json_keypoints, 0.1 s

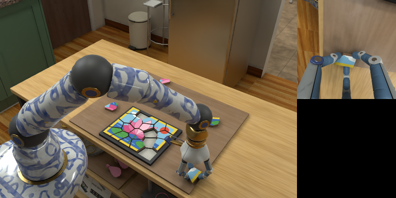R 337 -421 26, 1 0 -100, 94 -33 1, 36, tips 0 -24 146, 22 12 147, -25 14 146. Base. Camera -230 -684 828, 62 48 -62, 60 -80 -2
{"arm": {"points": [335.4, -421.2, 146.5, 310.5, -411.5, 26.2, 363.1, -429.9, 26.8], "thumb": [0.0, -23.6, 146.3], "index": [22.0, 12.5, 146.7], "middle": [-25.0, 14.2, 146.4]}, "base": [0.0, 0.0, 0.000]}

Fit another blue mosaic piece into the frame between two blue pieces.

{"arm": {"points": [335.0, -421.1, 146.9, 317.9, -414.2, 26.7, 355.4, -427.3, 27.2], "thumb": [0.0, -13.5, 142.6], "index": [11.3, 6.6, 141.5], "middle": [-13.2, 7.5, 141.9]}}
